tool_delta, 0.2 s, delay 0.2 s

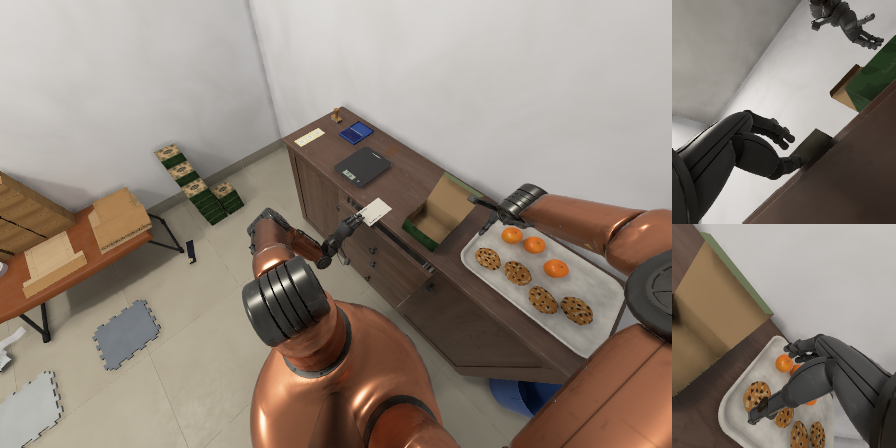R 448 557 351, 0 100 0, 74 0 67, 81, tips 13 -10 103, 18 89 104, 3 90 105, -11 90 102. L 95 741 477, 76 6 65, -4 100 -5, 18, tips 13 -24 104, 20 -55 105, 5 -54 105, -8 -34 55. Camera 1543, 0 85 53, 100 0 0

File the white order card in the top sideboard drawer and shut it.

R500500500500500500500 L499500517500500500499t500500500i500500500m500500500r499500500
